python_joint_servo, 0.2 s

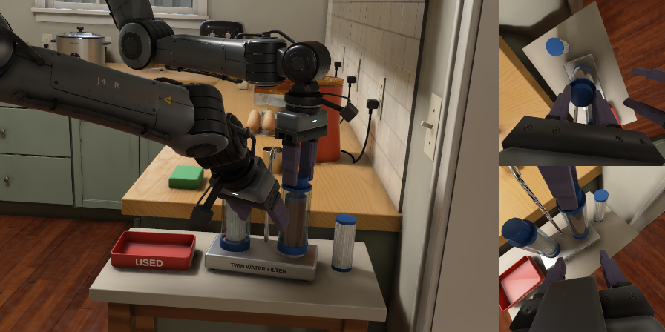R joints 14 38 -47 93 -36 -19 32, 442 -102 146, 33 57 -75, 86 -50 0, 66. L joints 20 -11 -27 72 3 -95 167, 501 0 190, 0 0 -100, -62 -79 0, 40. Torso joints 718. Base. Camera 453 -989 497, -4 96 -28, 100 6 4
right.servo_j([0.244, 0.662, -0.812, 1.624, -0.624, -0.337, 0.551])
right.gripper.move(0.066)
left.servo_j([0.356, -0.185, -0.468, 1.252, 0.054, -1.655, 2.921])
left.gripper.move(0.040)
torso.move(0.718)
base.move(0.000, 0.000, 0.000)

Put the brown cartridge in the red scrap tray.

left.servo_j([0.355, -0.184, -0.472, 1.260, 0.055, -1.661, 2.921])
left.gripper.move(0.029)
